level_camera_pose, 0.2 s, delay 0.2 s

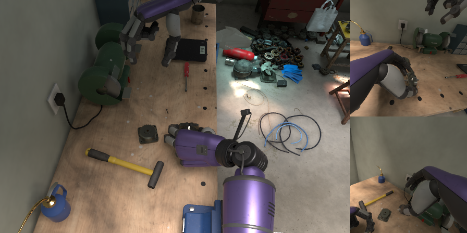R -68 659 717, -18 89 -42, -95 -26 -15, 88, tips 27 25 218, 42 139 220, 10 139 219, -17 70 115, -37 68 104. L 84 927 589, -4 72 69, 100 0 5, 71, tips 26 -31 218, 42 -131 220, 10 -126 219, -18 -75 98, -39 -73 89. Camera 981, 3 81 58, 100 -3 0
R483665429482589458405474485088t500500500i500500500m500500500r500500500l500500500 L521732397496572569600500505071t500500500i500500500m500500500r500500500l500500500

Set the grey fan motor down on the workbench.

R483665429482589458404474485088t500499500 L521732397496572570600500505081t499505500i500495500m500493500r500500501l500500501
